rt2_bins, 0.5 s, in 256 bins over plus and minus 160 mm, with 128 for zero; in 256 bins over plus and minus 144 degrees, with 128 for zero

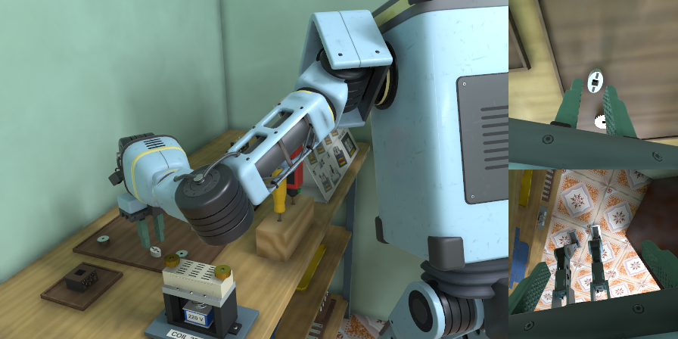R 330 -157 301, 0 0 -100, 0 -100 0, 110. L 159 633 48, 0 1 -100, 58 -82 0, 26. Base. Camera -723 545 572, 91 -15 -39, -18 -98 -4

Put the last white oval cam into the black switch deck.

0 128 128 128 128 128 128 0 130 127 109 128 128 128 194 128 128 128
